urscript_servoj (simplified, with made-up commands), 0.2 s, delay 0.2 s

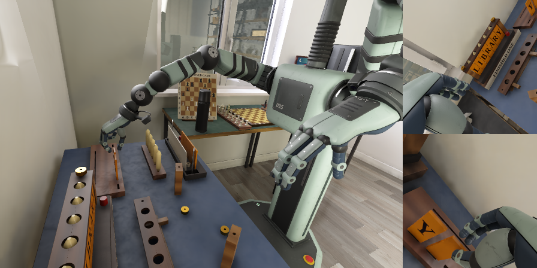R joints 107 5 32 52 29 -14 -24, 712 -153 110, 0 -1 -100, 100 1 0, 16, tips 13 25 105, 20 54 106, 6 54 106, -8 34 56. L joints 159 0 -48 108 -51 -21 -23, 474 357 309, 1 0 -100, -97 26 -1, 81, tips 13 10 103, 18 -89 104, 3 -89 105, -11 -90 102. Torso joints 581. Base. Camera 729 503 463, -42 -81 -41, -90 42 10
right: servoj([1.8761, 0.0953, 0.5518, 0.9124, 0.5022, -0.2388, -0.4259])
right: rq_move(203)
right: set_thumb([0.013, 0.025, 0.105])
right: set_index([0.020, 0.054, 0.106])
right: set_middle([0.006, 0.054, 0.106])
right: set_ring([-0.008, 0.034, 0.056])
left: servoj([2.7710, 0.0030, -0.8376, 1.8807, -0.8910, -0.3719, -0.3965])
left: rq_move(0)
left: set_thumb([0.013, 0.010, 0.103])
left: set_index([0.018, -0.089, 0.104])
left: set_middle([0.003, -0.089, 0.105])
left: set_ring([-0.011, -0.090, 0.102])
set_torso([0.581])
set_base([0.000, 0.000, 0.0000])

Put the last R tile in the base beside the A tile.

right: servoj([1.8454, 0.0923, 0.5472, 0.9037, 0.4872, -0.2185, -0.4219])
right: rq_move(204)
right: set_index([0.020, 0.055, 0.106])
right: set_ring([-0.008, 0.034, 0.055])
set_base([0.000, 0.000, 0.0003])
